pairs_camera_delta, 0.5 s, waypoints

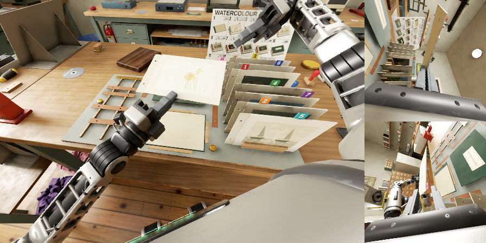R 181 -255 404, -83 56 -1, 1 2 100, 30. L -27 -65 353, 64 -70 30, -8 -45 -89, 3. Base. Head -20 52. Camera 434, 0 -62 -79

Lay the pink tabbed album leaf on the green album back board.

R: position x=+44 y=+33 z=-14 rotation rx=+20.8 ry=+1.0 rz=-4.0 | L: position x=-14 y=+65 z=+16 rotation rx=-8.4 ry=-2.9 rz=-4.3 grip=-3 | base forward=+0 left=+0 turn_left=+0.0
